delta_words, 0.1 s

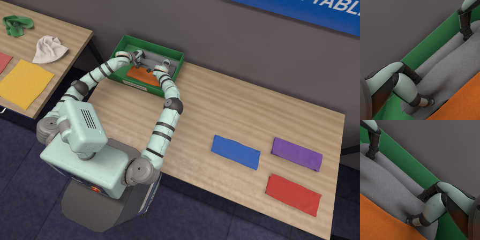R -92 1089 754, -5 97 24, 38 -21 90, 32, tips 13 6 104, 17 51 107, 4 50 107. L -240 1090 816, 21 97 14, -38 21 -90, 32, tips 13 -5 104, 14 -49 106, 4 -50 106. Base. Camera 1122, 0 94 34, 100 0 0

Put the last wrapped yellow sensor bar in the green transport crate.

R down 5 away 2 tipaway 0 close 15t502531495i499481493m500488495 L down 4 away 1 tipaway 0 close 15t501471495i503518493m499510496 B500500500
